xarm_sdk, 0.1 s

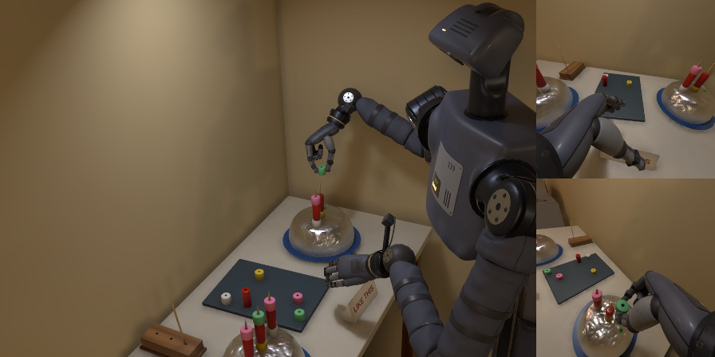R 283 -554 1043, 3 41 -91, 100 -7 0, 10, tips 15 27 124, 16 61 126, 7 44 68, -10 41 61, -22 40 55. L 271 -198 926, -15 -65 -75, -98 22 0, 96, tips 15 12 123, 21 -106 124, 4 -106 125, -13 -107 122, -28 -104 102. Camera 559 1065 1907, -6 -88 -48, -99 11 -7
right.set_servo_cartesian([282.8, -553.8, 1043.2, -179.8, -24.1, 85.9])
right.set_gripper_position(89)
right.move_thumb(15.2, 27.2, 124.4)
right.move_index(15.8, 60.9, 125.7)
right.move_middle(6.8, 43.6, 68.2)
right.move_ring(-9.6, 40.9, 60.8)
right.move_little(-21.5, 40.1, 55.0)
left.set_servo_cartesian([270.8, -197.7, 925.9, 179.9, -41.7, -102.4])
left.set_gripper_position(850)
left.move_thumb(15.1, 12.0, 123.1)
left.move_index(21.1, -105.7, 124.2)
left.move_middle(4.0, -106.2, 125.3)
left.move_ring(-12.5, -106.9, 121.5)
left.move_little(-28.1, -104.4, 102.2)

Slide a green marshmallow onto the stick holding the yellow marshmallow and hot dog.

right.set_servo_cartesian([290.6, -538.0, 1041.3, -179.8, -24.2, 85.9])
right.set_gripper_position(0)
right.move_thumb(15.3, 32.3, 123.6)
right.move_index(16.4, 56.2, 124.5)
right.move_middle(6.8, 43.6, 68.9)
right.move_ring(-9.7, 40.6, 61.1)
right.move_little(-21.3, 39.7, 55.5)
left.set_servo_cartesian([271.0, -197.5, 925.9, 179.9, -41.7, -102.4])
